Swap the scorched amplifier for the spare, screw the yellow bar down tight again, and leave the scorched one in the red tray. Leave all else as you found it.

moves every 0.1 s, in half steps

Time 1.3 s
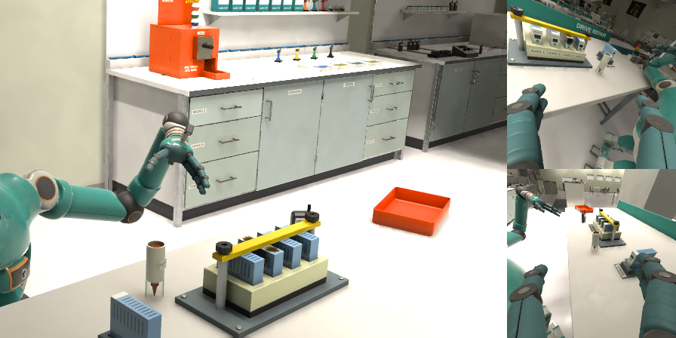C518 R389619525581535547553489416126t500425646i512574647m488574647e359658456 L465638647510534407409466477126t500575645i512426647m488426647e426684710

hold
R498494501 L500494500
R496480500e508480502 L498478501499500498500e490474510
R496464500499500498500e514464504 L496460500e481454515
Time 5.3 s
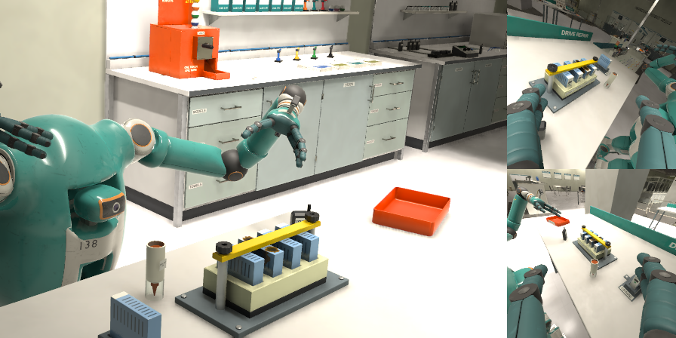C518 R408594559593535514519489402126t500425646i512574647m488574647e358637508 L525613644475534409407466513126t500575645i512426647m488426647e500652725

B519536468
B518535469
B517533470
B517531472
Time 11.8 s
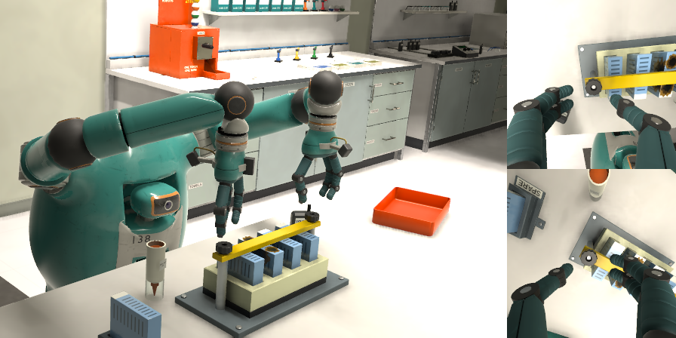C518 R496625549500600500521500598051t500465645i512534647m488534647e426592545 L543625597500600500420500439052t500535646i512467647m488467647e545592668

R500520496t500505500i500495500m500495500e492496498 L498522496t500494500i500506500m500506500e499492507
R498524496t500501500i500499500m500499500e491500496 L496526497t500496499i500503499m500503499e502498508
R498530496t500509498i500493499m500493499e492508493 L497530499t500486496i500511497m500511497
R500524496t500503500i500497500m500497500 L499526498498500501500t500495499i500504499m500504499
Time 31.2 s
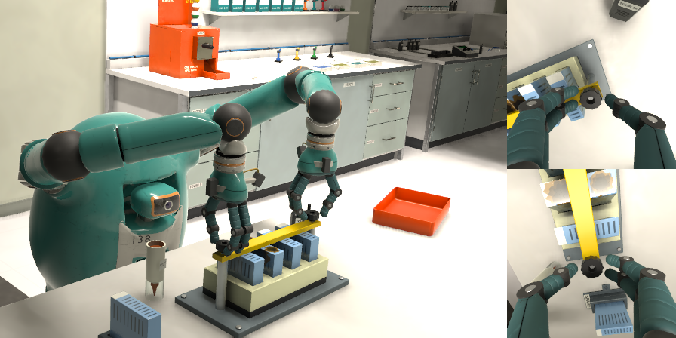C518 R496634548500600500554500416040t500471645i512529647m488527647e424597543 L543635596499600499596501527038t500528645i512473646m488473646e540580671

R500500500500610500500e496484505 L500500500500608500500
R500500500500608500500 L499500498500610500500
R498498501500608500500 L497500499499610498500e506510499
R500500500500608500500 L498500501499608498500
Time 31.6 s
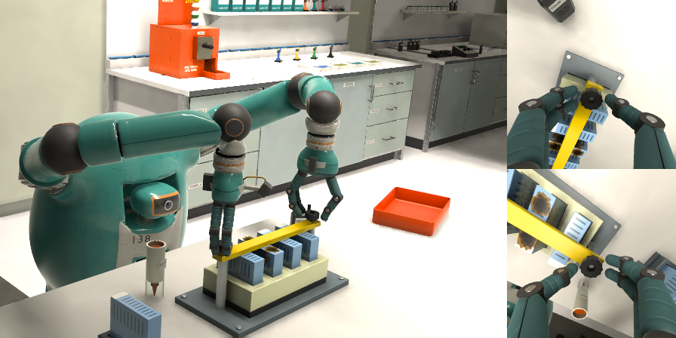C518 R496635548500600500486500401040t500471645i512528647m488527647e423594543 L543635596499600499590500457039t500528646i512472646m488473646e542584671

R500498500500608500500 L500498500500608500500
R500500500501610502500 L500500500502610499500
R500500500501610502500e497484506 L500500500500610500500
R500500500500608500500 L500500500500608500500
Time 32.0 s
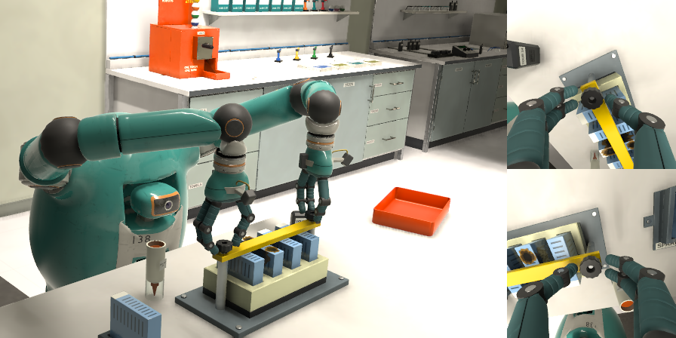C518 R496635547500600501413501451039t500471645i512528647m488527647e423591545 L543635596499600500521500402039t500528646i512472646m488473646e544587671

R498498501498608501500 L500500500500608500500
R500500500498610501500 L499500498499610498500e504508498
R500500500500610500500 L500500500499608498500
R500500500500608500500 L500498500500608500500
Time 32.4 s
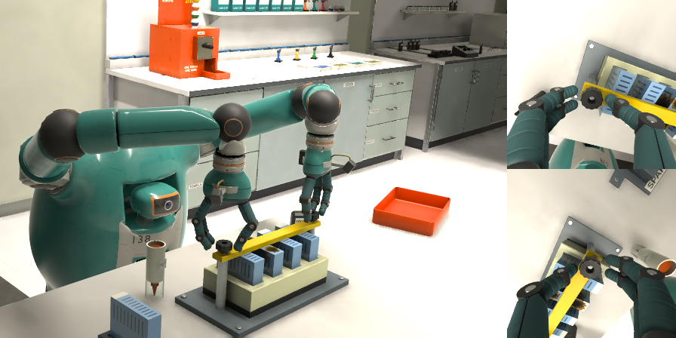C518 R496635548501600500405500530039t500471645i512528647m488527647e422588546 L543635596500600500444499417039t500528646i512472646m488473646e545590670

R500500500500608500500e499480510 L498500501500610500500
R500500500501608502500 L500500500500610500500
R500498500501608502500 L500500500500608500500
R500500500498610501500 L500502500500608500500
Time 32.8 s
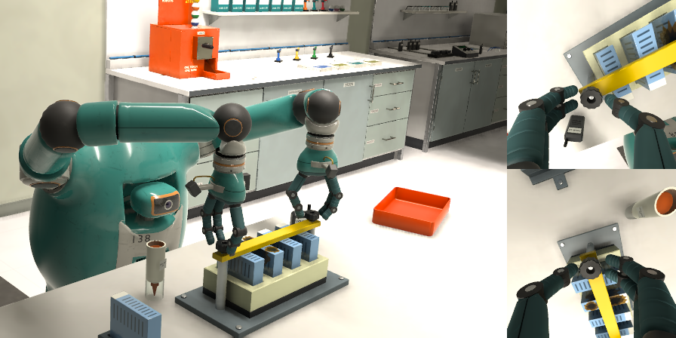C518 R496635548500600501447499585039t500471645i512528647m488527647e422585548 L543635596499600500403499475039t500528646i512472646m488473646e546593669

R500500500498610501500 L500500500500608500500
R500500500500608500500 L500498500500608500500
R500500500500608500500e499478514 L500500500500610500500e503506496
R500500500500608500500 L500502500500610500500
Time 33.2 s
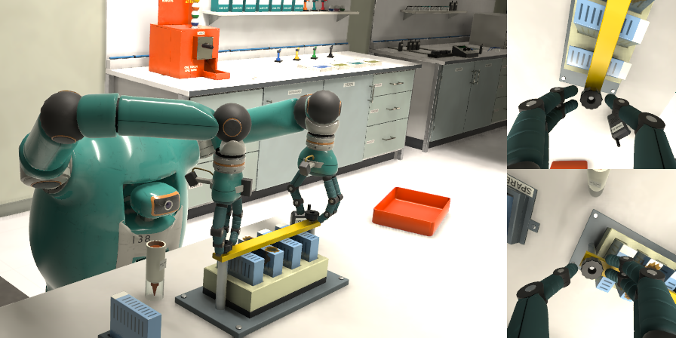C518 R496635547501600500535500594039t500471645i512528647m488527647e421581550 L543635596499600500421499562039t500528646i512472646m488473646e547596669

R498502501501608502500 L500502500500608500500
R500502500501610502500 L500502500499608498500
R500502500498602501500t500504500i500496500m500495500 L499502498499602498500t500495500i500504500m500504500
R500500500498566501500i500495500 L498502501500566500500i500505500
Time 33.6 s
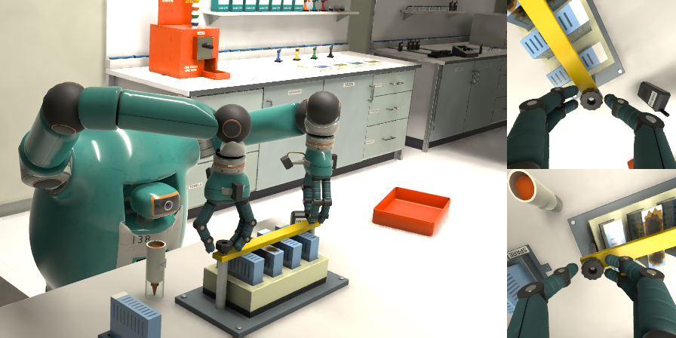C518 R496635548500600500587500549038t500472645i512528647m488527647e421577552 L543636596500600499478501598038t500527646i512473646m488473646e548599668

R500500500500526500500t500504500i500495500m500494500 L500500500500526500500t500495500m500504500
Rt500504500i500495500m500494500 L500500500500506500500t500495500i500505500m500504500
Rt500504500i500495500m500494500 Lt500499500i500505500m500504500
R500500500500500500500t500504500i500495500m500499499 Li500505500m500504500
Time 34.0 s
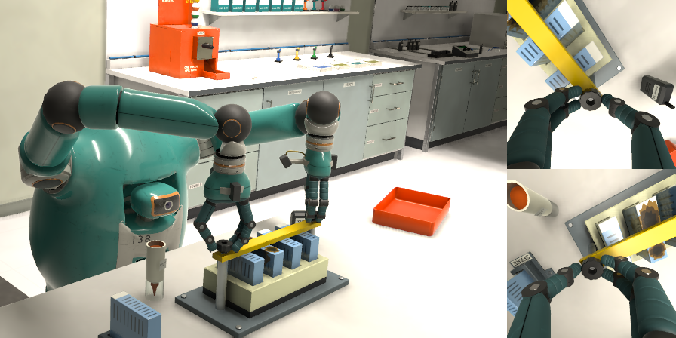C518 R496635548500600500592500539026t500477645i512521647m488521647e422577553 L543636596499600499490501600028t500524646i512479647m488478647e548599668

Rt500499500i500495500m500500499 Li500500501m500501500
R497500499500498500500t500501500i500499500m500497499 Lt500485495i500509497m500509497
R497500499500492500500t500513495i500490496m500487496 L500500500500492500500t500472487i500518492m500518493
R499500498500482500500t500524490i500482493m500479493 L500500500500478500500t500464481i500527488m500526489
R500500500500456500500t500528487i500478491m500476491 L502498499500446500500
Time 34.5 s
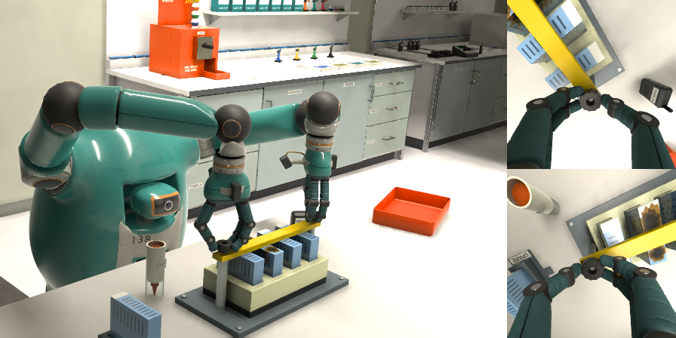C518 R496635548500600500589500545023t500479645i512519646m488520646e421577552 L543636596499600499483500599023t500520645i512481646m488480646e548599668

R500500500500432500500t500528487i500478491m500475490 L502498499500414500500m500526489e495484503
R500500500500420500500t500528486i500477490m500475489 L502498499500396500500
R500500500500418500500t500530484i500476489m500473488 L502498499500392500500
R498500501502418499500t500532483i500474488m500472487 L503498501500392500500
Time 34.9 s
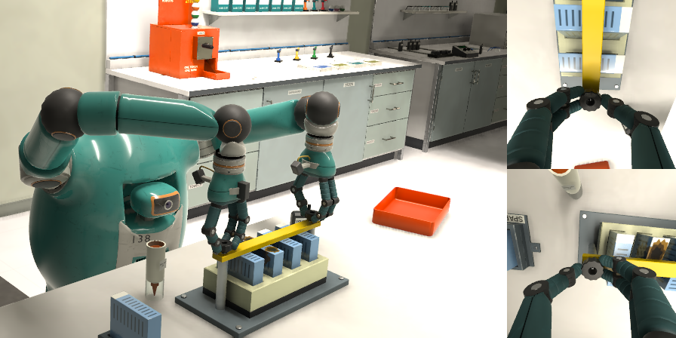C518 R496635547500600500552500585022t500480644i512518646m488519646e421580550 L543636596499600500423500564022t500520645i512482646m488480646e547597669

R499498503502420499500 L503498501500394500500
R499498503500420500500m500471487 L503498501500394500500e496484505
R499498503500418500500e503506496 L504498503500394500500
R499498503500418500500 L502498504500394500500
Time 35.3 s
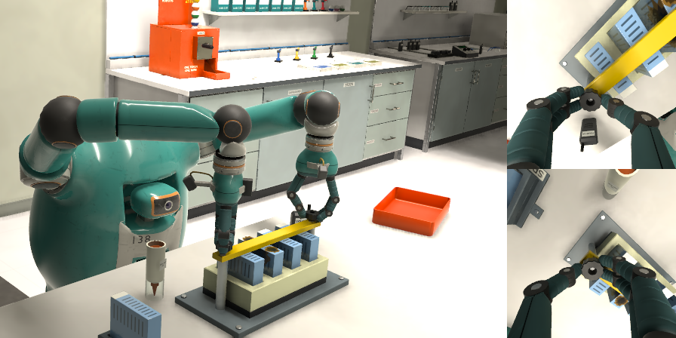C518 R496635547501600500502500600022t500480644i512518646m488519646e421583549 L543636596500600500400500501022t500520645i512482646m488480646e546594669

R499498503500418500500 L502498504500394500500
R497498504500418500500 L502498504500394500500
R497498504500418500500 L500498504500392500500e494482506
R497498504500418500500 L500498504500392500500
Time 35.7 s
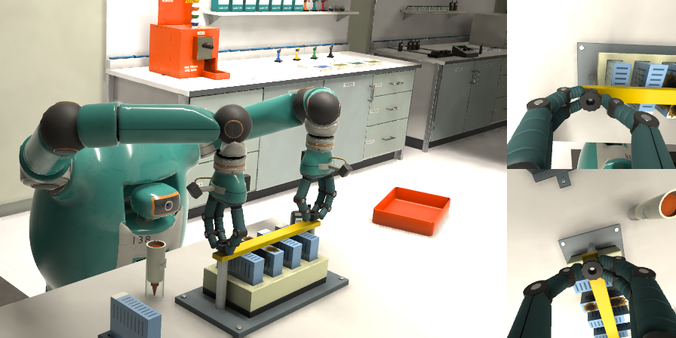C518 R496635547500600500438500579022t500480644i512518646m488519646e422585547 L543636596500600500436500423022t500520645i512482646m488480646e545591670

R497498504500420500500 L500498504498394501500
R497498504500420500500 L500498504498394501500
R497498504500418500500e496506497 L498498505501394502500
R495498503500418500500 L497498504501394502500
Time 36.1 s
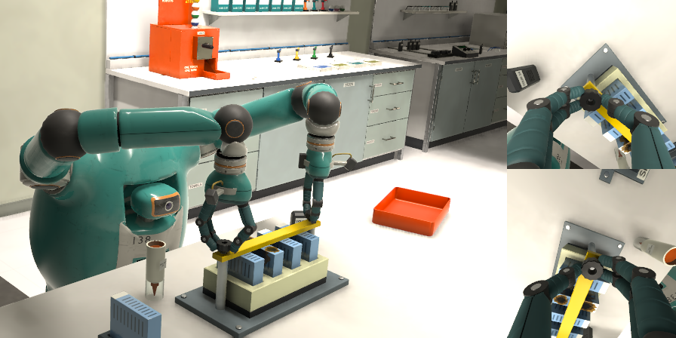C518 R497635547500600500407500537022t500480645i512518646m488519646e422588546 L543636596500600499500499400022t500520645i512482646m488480646e544588670

R495498503500418500500 L497498504500394500500
R495498503500418500500 L497498504500394500500e490480503
R496498502500418500500 L497498504500394500500
R496498502500418500500 L496498502500394500500
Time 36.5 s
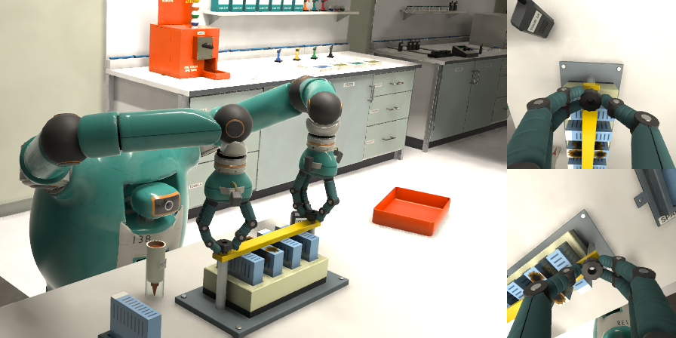C518 R497635547501600500403501476022t500480645i512518646m488519646e422590545 L543636596499600500571500430022t500520645i512482646m488480646e542585671

R495498503500418500500 L496498502500394500500
R495498503500420500500 L498498501500394500500
R496498500500420500500 L498498501500394500500e487478500
R496498500500418500500 L498496501500396500500
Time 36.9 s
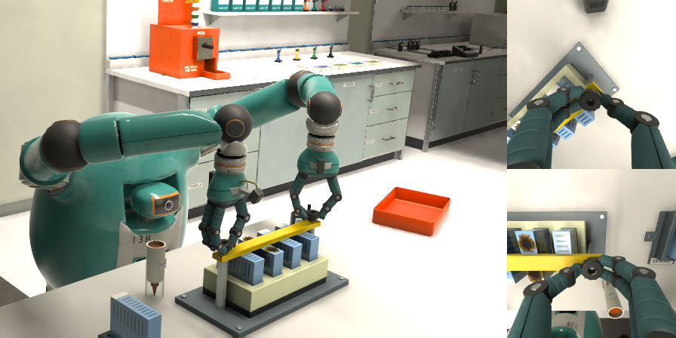C518 R497635548501600500439500420022t500480645i512518646m488519646e423593544 L543636596499600500599501511022t500520645i512482646m488480646e540581671

R496498500500424500500i500475489e499504498 L498496501500402500500
R496494500500452500500 L500494500500438500500
R496492500 L500490500499478498500
hold
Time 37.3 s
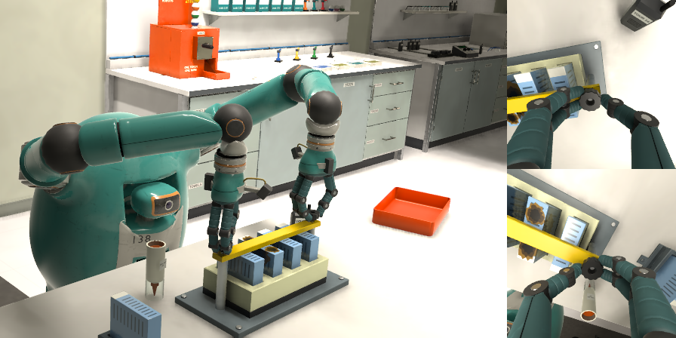C518 R497635548501600500472500404022t500480645i512518646m488519646e423594544 L543636596499600500584501555022t500520645i512481646m488480646e539579671

hold
R496496500500486500500 L499494498500484500500
R496498500500464500500 L499498498500470500500
R496498500500434500500 L499498498500464500500
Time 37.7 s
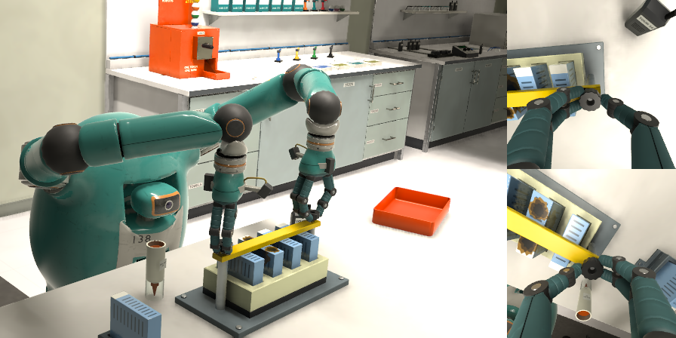C518 R497635548501600500485500401022t500480645i512518646m488519646e423594543 L543636596499600500577501564022t500520645i512481646m488480646e538578671

R497498499502410499500 L500498500500462500500
R497498499501398502500 L502498499499462498500
R497498499500394500500 L502498499499462498500
R497498499500392500500e501506497 L502498499500460500500
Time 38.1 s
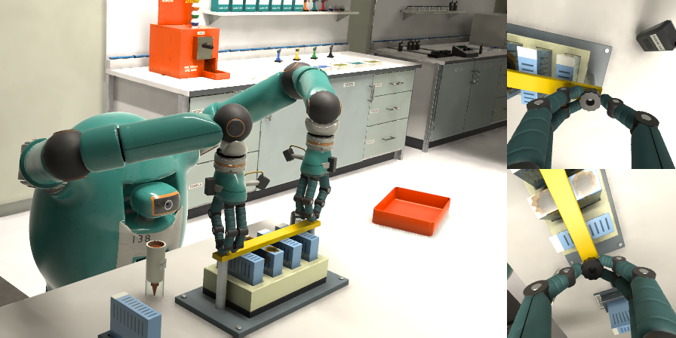C518 R496635548500600500554500416022t500480645i512518646m488519646e424597543 L543636596499600500556501583022t500520645i512481646m488480646e538577671

R497498499500392500500 L502498499500460500500
R499498498500394500500 L502498499500462500500
R499498498502400499500t500525488i500481492m500478491 L502498499500464500500t500475488i500520491m500520492
R499498498500434500500t500509497i500493498m500492498 L502498499500474500500t500491497i500507498m500507498
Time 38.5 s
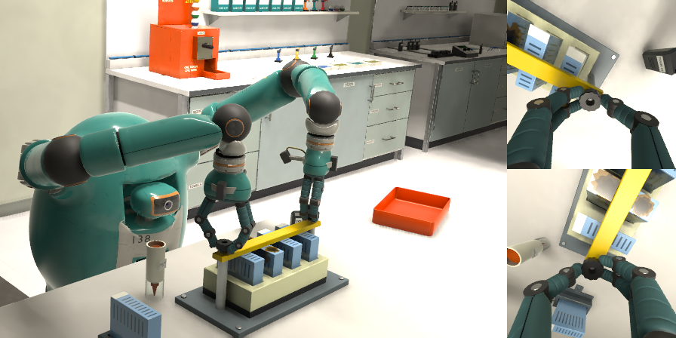C518 R496635548501600500598499479022t500480645i512518646m488519646e424599542 L543636596499600499530501596022t500520645i512481646m488480646e537576671

R500498500500472500500t500499500i500501500m500501500 L502498499501488497500t500501500i500499500m500499500
R500496500500502500500t500498500i500502500m500502500 L502496499501506497500t500502500i500498500m500498500
R500496500501526502500t500497500i500503500m500503500 L502494499500526500500t500503500i500497500m500497500
R500496500501562502500t500496500i500503500m500503500 L503496501500560500500t500503500i500496500m500496500
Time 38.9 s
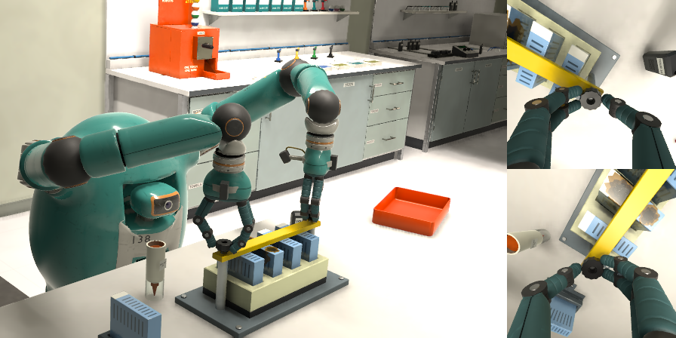C518 R496635548500600501598500482028t500477645i512521647m488522647e425599542 L543635596499600499532501595029t500524645i512478647m488478646e537576671

R500498500500592500500t500493500i500507499m500506499e497484504 L500498500500592500500t500505500i500493500m500495500
R500500500498606501500t500495501i500507500m500505500 L500500500500606500500i500495500
R500498500498608501500t500498500i500505500 L500500500500608500500
R500500500500608500500i500502500 L500500500500610500500e509514500
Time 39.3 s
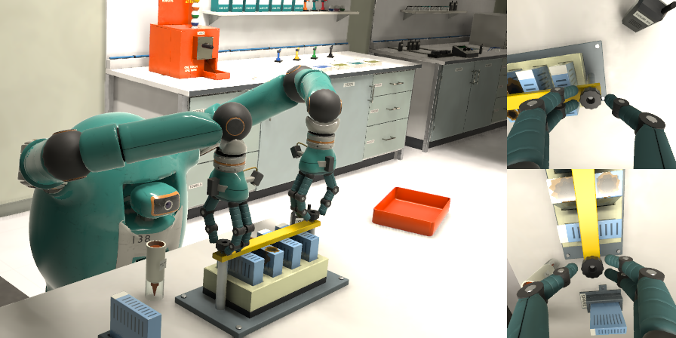C518 R496634548500600500561500420039t500471645i512528646m488527647e424596543 L543635596499600499588501548039t500528645i512473647m488473646e540580671

R500500500500608500500 L500500500500610500500
R500498500500608500500 L500500500499608498500
R500500500500608500500 L498502501499608498500
R500498500500608500500e496482505 L500498500500608500500
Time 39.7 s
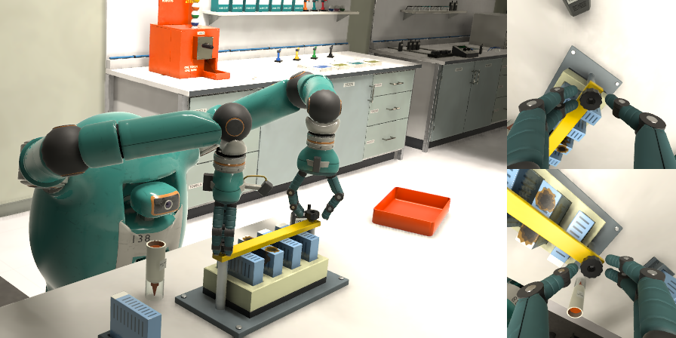C518 R496634548500600500484500401039t500472645i512528646m488528647e423594543 L543635596499600499595500469039t500529645i512472647m488473646e542583671

R498500501500608500500 L500498500502608499500
R500500500498610501500 L499500498499610498500
R500498500500608500500 L497500499499610498500e504508500
R500498500500608500500 L500500500500608500500
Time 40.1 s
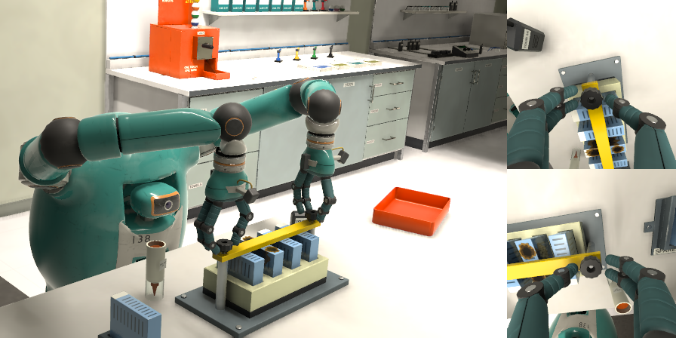C518 R496634548501600500417501444039t500472645i512528646m488528647e422591545 L543635596500600499542500409039t500529645i512472647m488473646e543587671

R498500501501608502500 L500498500500608500500
R500500500501608502500 L500502500500608500500
R502500499498608501500e496480509 L500500500500610500500
R500500500498610501500 L500500500499610498500
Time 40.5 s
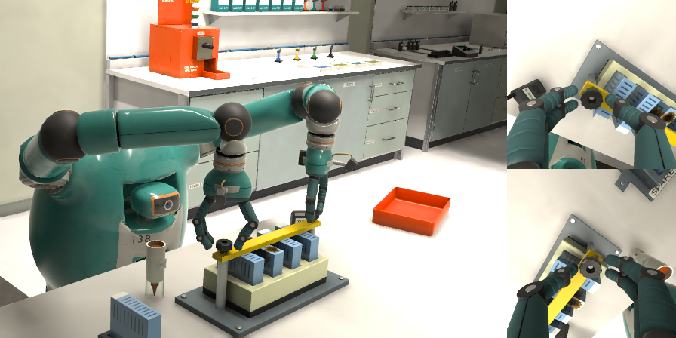C518 R496634548500600500402500521039t500472645i512528646m488528647e422588546 L543635596499600500463499407039t500529645i512472647m488473646e545590670

R498498501500610500500 L498498501499608498500
R498498501500608500500 L498498501500608500500e504508498
R500500500500608500500 L499500498502610499500
R500502500501608502500 L500502500500608500500
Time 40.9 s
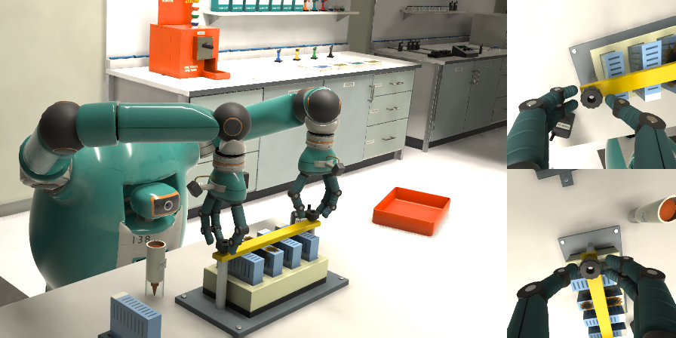C518 R496634548501600500448500586039t500472645i512528646m488528647e421585547 L543635596500600500407500463039t500529645i512472647m488473646e546593669

R499498498501608502500e500478513 L500500500500608500500
R500500500498608501500 L501500502500608500500
R500498500498608501500 L500500500500610500500
R500502500500608500500 L500502500500610500500
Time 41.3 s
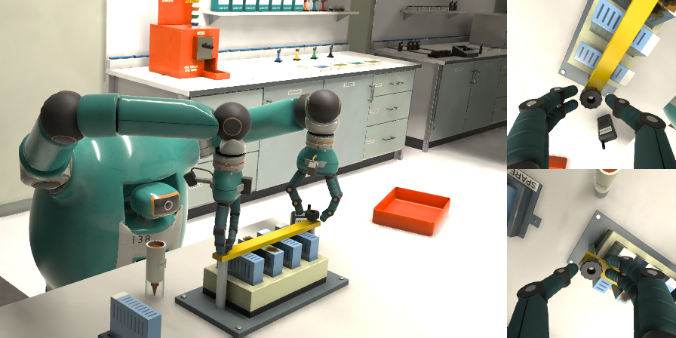C518 R496634548500600500527500596039t500472645i512528646m488528647e421580550 L543635596499600500409500542039t500529645i512472647m488473646e547596669

R500502500500608500500 L499502498500608500500e502506499
R500502500500608500500 L499502498500608500500
R500502500501602502500t500503501i500497501m500495500 L500500500499602498500t500496500i500504500m500503500
R500502500500566500500t500504501i500496501m500494500 L500502500500566500500t500495500i500505500m500504500
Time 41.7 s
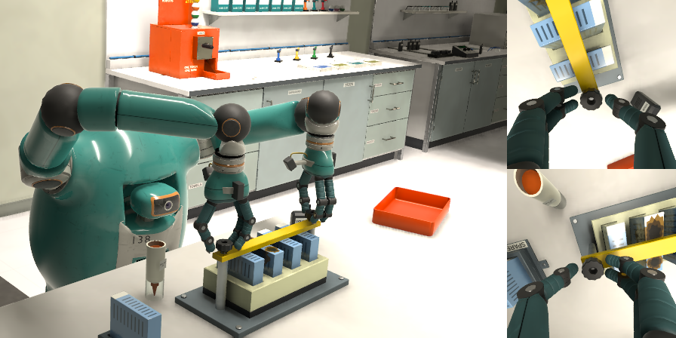C518 R496635548500600501587499549038t500472645i512528646m488527647e421577552 L543635596500600499467500594038t500528645i512473647m488473646e548598668

R500502500500526500500t500504500i500496500 L500502500500526500500i500505500m500504500
R499500498500506500500t500505500i500494500m500494500 L500500500500506500500t500495500i500505500m500504500
Rt500506500i500494500m500494500 Lt500498500i500505500m500504500
Ri500495500m500499500 Lt500501500i500505500m500504500
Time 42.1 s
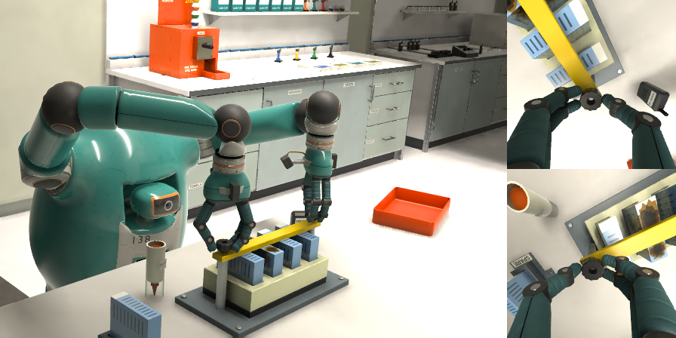C518 R496635548501600501593499538027t500478646i512522647m488522647e421577553 L543635596499600500478500598028t500524646i512479647m488478646e548599668

Rt500501500i500494500 Lt500501500i500502500m500504500
R500500500t500509497i500494498m500491497 L500500500500498500500t500492498i500506498m500504499
R500500500500492500500t500521491i500484494m500481493 L500500500500492500500t500478492i500516494m500514495
R500500500500482500500t500526487i500480491m500477491 L500500500500480500500t500467484i500525489m500523490
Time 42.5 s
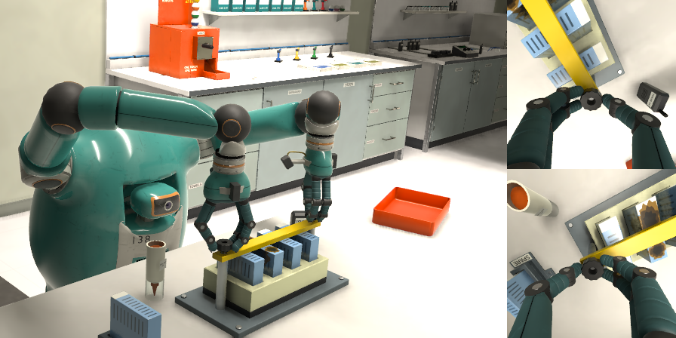C518 R496635548500600500592499540024t500479646i512520647m488520647e421577552 L543635596499600500476500597025t500522645i512481646m488480646e548599668

R500498500500466500500i500481492 L500500500500444500500t500466482i500527488m500526489
R500498500500452500500t500525488 L500500500500410500500t500466482m500526489
R500498500500444500500 L500498500500396500500
R501498502500444500500 L501498502500392500500e495484503
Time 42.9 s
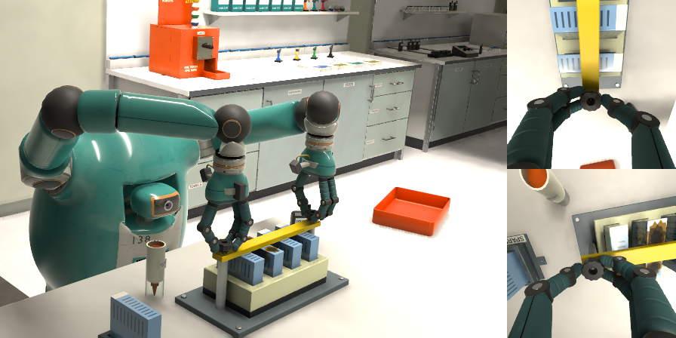C518 R496635547500600500578499563022t500480645i512519646m488520647e421579551 L543636596500600500434500575022t500521645i512482646m488481646e548597668

R499498503500444500500 L501498502500392500500
R499498503500444500500 L501498502500392500500
R499498503500444500500t500526487i500480492m500477491 L501500502500390500500
R499498503500444500500t500529485i500477490m500474489e501504497 L501498502500390500500e495484503
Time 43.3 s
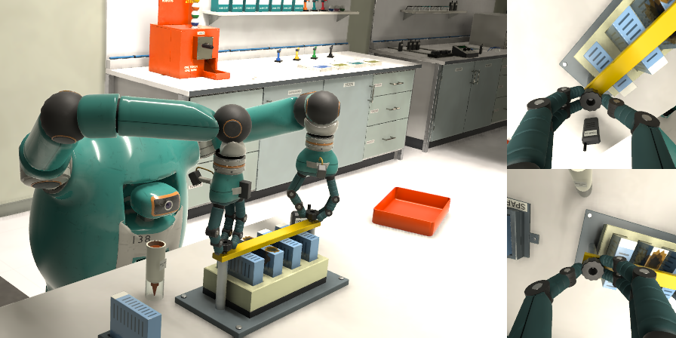C518 R496635547500600500545500589022t500480645i512519646m488520647e421581550 L543635596500600500400500505022t500521645i512482646m488481646e547595669

R499498503500444500500t500532483i500475489m500472488 L501498502500392500500
R499498503500444500500t500534481i500473488m500471487 L502500504498392501500
R499498503500442500500i500474488 L500500504498392501500
R497498504500442500500 L499500503501392502500e492482502
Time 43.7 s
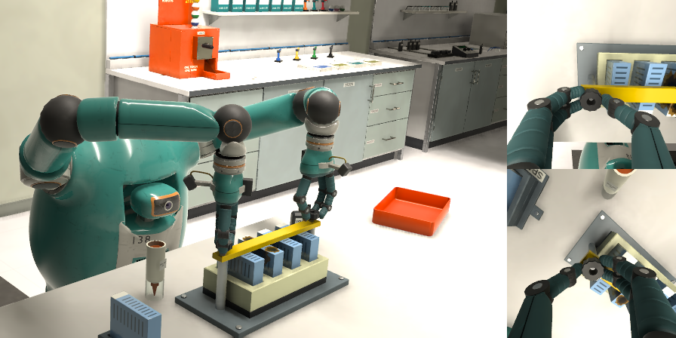C518 R496635547501600500499500600022t500481645i512519646m488520647e421582549 L543635596500600499435499424022t500521645i512482646m488481646e546592670

R497500504500444500500 L499500503501392502500
R497502504500444500500 L499500503500392500500
R497502504500444500500 L499500503500392500500
R497500504501444502500 L499500503500392500500
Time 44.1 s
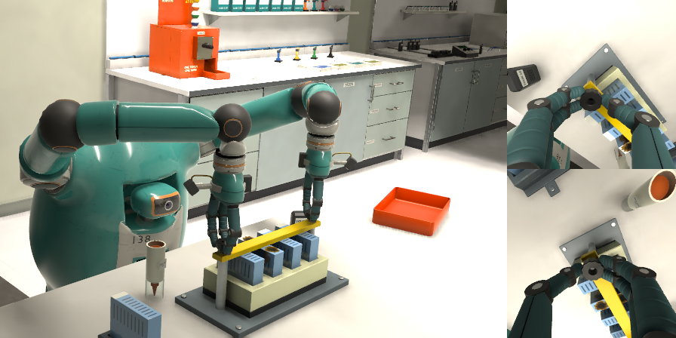C518 R496635547501600500458500591022t500480645i512519646m488519647e421584548 L543635596500600499511500401022t500521645i512482646m488481646e544588670

R497500504501444502500 L499500503500392500500
R497500504500448500500 L498498501500398500500e490482503
R497496504500468500500 L498496501500436500500
R497494504 L498492501500478500500
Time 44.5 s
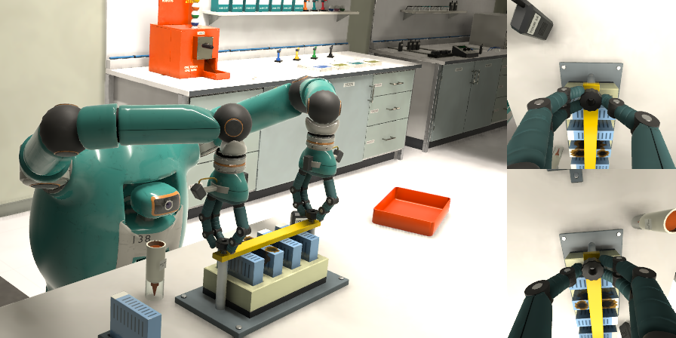C518 R497635547501600500430501572022t500480645i512519646m488519647e422586547 L543635596500600500569500427022t500521645i512482646m488481646e543585671

R497496504501498502500
hold
hold
L498498501
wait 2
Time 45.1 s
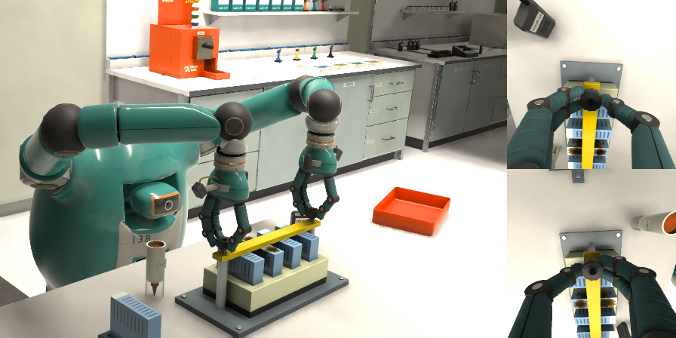C518 R496634547500600500428500570022t500480645i512519646m488519647e422586547 L543634596500600500571500430022t500521645i512482646m488481646e543585671

hold
L496498502
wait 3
R497482506t500529485i500478491m500476490 L497482504t500472486i500522491m500521491
R492466515t500526488i500481492m500479492 L491466509t500475489i500519493m500518493
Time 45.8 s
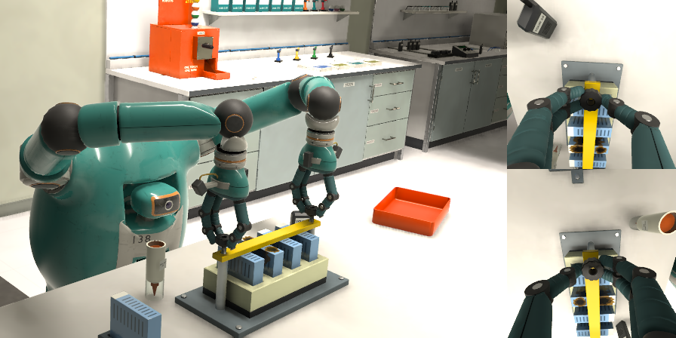C518 R496631548500600500428500570022t500480645i512519646m488520647e422585547 L543632597500600500571500430023t500521645i512482646m488481646e542585671

R484470541t500522491i500483494m500481494 L470470525t500478491i500517494m500516494
R476488570t500516494i500488496m500486496e476476506 L449488544t500480492i500516494
R471496589t500514495i500490497m500487496 L438496557t500481493i500515495m500515495
R466496596i500489496 L433498561t500482493m500514495
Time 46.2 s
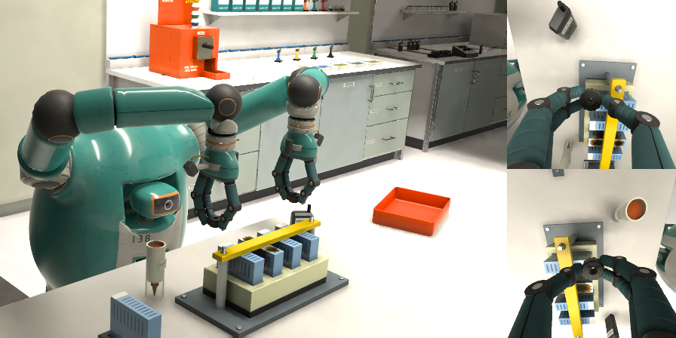C518 R491629564500600500429500570023t500480645i512519647m488520647e418580549 L531629606500600499571499430023t500521645i512481646m488481646e543581679

R465500599t500513496i500490497m500488496 L431500562499500503500t500483493i500514495
R465502599t500514494i500489496m500487495 L431502562i500513495m500513495e497482549
R466510596t500516494i500488496m500486495e497478515 L431510562t500483494m500513496
R467522593t500514495i500490497m500487496e499480514 L433522561t500484494
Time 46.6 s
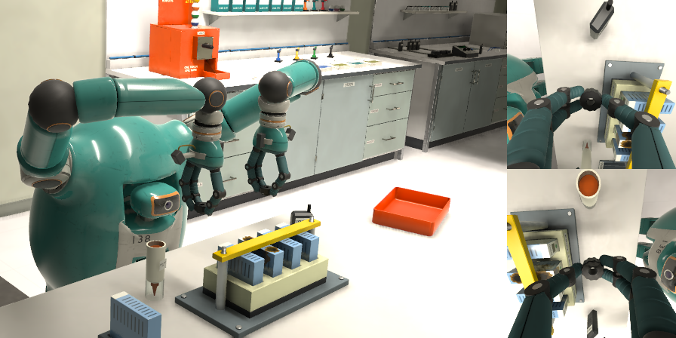C518 R484630582500600500429500570023t500480645i512519646m488520647e416576551 L518630618500600499571499430024t500521645i512481646m488480646e542578690

R468542583t500516494i500489496 L440542553501500502500m500512496
R473570567t500514495i500490497m500488496 L450568546
R480584543t500515494i500489496m500486495 L464584531
R483594527t500514495i500490497m500488496 L479594520i500512496
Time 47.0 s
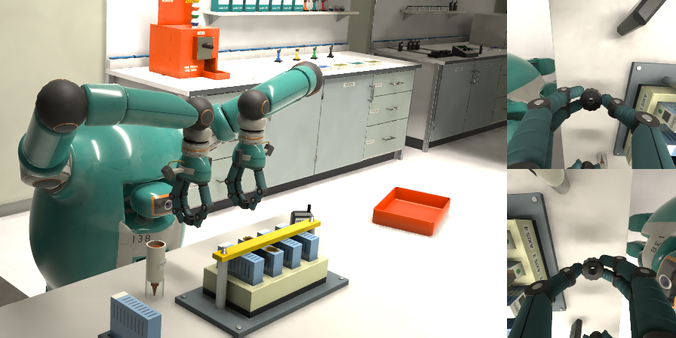C518 R478643597500600500429500570023t500480645i512519646m488520647e419576552 L508644628500600499571500430024t500521645i512481646m488480646e544580694

R486596517t500515494i500489496m500487495 L487598514
R490592510t500517494i500488496m500485495e525528491 L490592510
R492574507e519522494 L492574507
R496554505t500515494i500489496m500487495e515518494 L496554505
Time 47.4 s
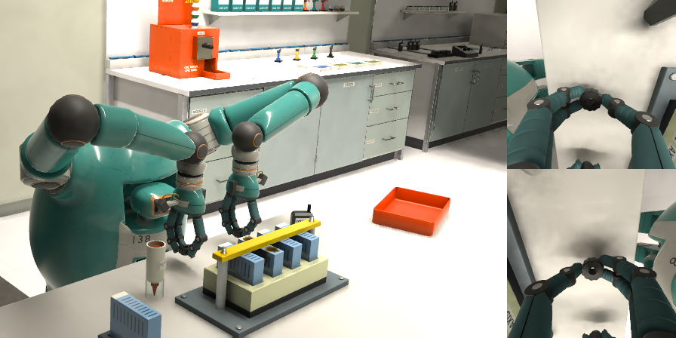C518 R476664600500600500429500570023t500480645i512519646m488520647e424582550 L505664631500600500572500430024t500521645i512481646m488480646e548587690

R496536502t500513495i500490497m500488496 L497536504
R498530501t500509497i500494498m500492498 L499528503t500488496i500509497m500509497
R500516500t500503499i500498499m500497499 L500516500t500496499i500503499m500503499
Rt500499500i500501500m500501500 Lt500501500i500499500m500499500
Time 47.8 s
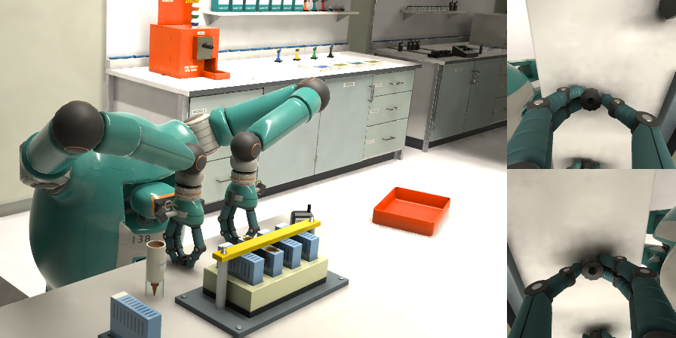C518 R476669600500600500429500570025t500479646i512520647m488521647e426585550 L505670631499600499572500430025t500522645i512481647m488480646e549589688

R500502500t500498500i500502500m500502500 L500502500t500502500i500498500m500498500
Rt500497500i500503500m500503500 Lt500503500i500497500m500497500
Rt500496500i500504500m500504500 Lt500504500i500496500m500496500
Rt500494500i500506500m500506500 Lt500505500i500493500m500495500
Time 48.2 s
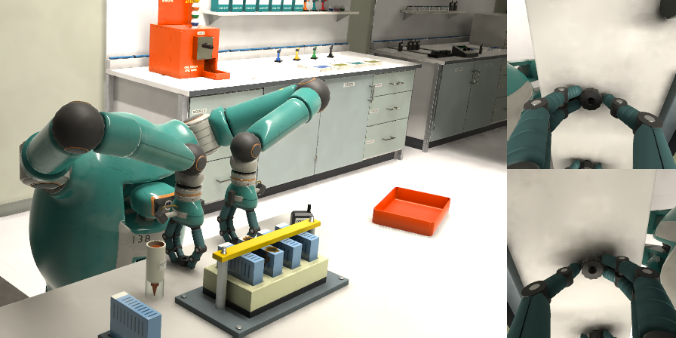C518 R476669600500600500429500570032t500475646i512524647m488524647e427585550 L505670631499600499572500430033t500526645i512477647m488476646e549589688

Lt500503500
Rm500503499 Li500496500m500497500
Rt500499500 L502500499i500499500
hold
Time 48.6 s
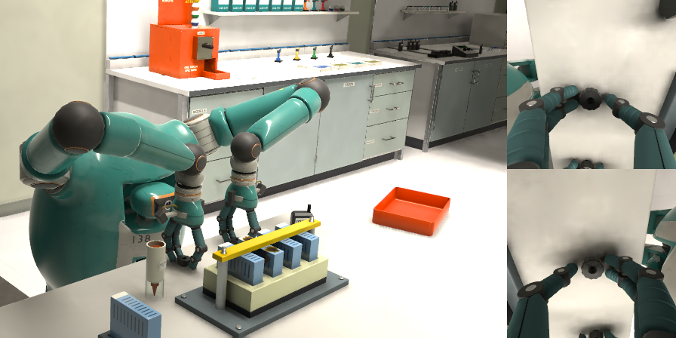C518 R476669600500600500429500570040t500471646i512527647m488528647e427585550 L505670631500600499571500430039t500528646i512472647m488473646e549589688

hold
hold
R500476500t500497500i500504500m500503500 L500480500t500504500i500497500m500496500
R501450497 L501454497
R506424490i500503500 L505428493i500497500e486468521
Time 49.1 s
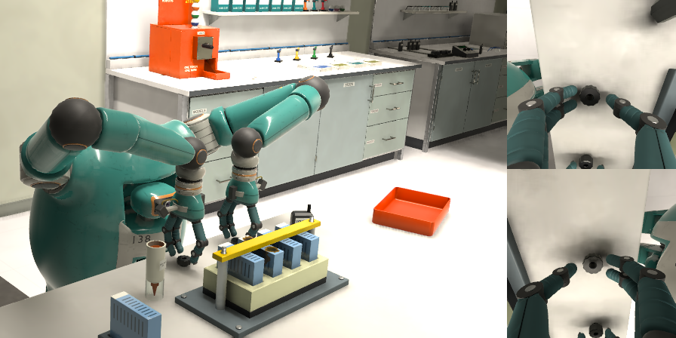C518 R476664600500600500429500570044t500469646i512530647m488530646e424583550 L505665631500600499572500430043t500531646i512471647m488470646e548588690

R508406482 L512410489e482464521
R510394476 L516400484e483468518
R512392468 L521396480e481468511
R520404453 L532404471
